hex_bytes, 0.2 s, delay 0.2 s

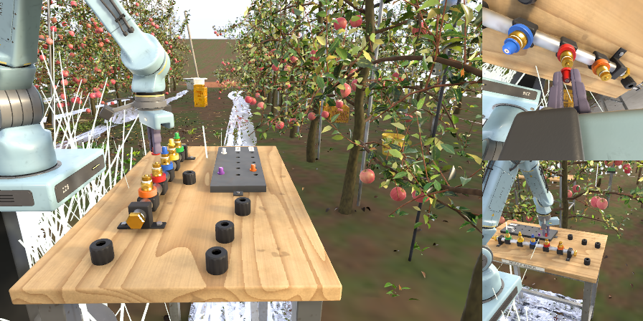R -201 180 681, 0 100 1, 58 0 -82, 12. Camera 1155, 0 30 95, 100 0 0

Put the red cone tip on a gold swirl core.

801800800800800800E3A
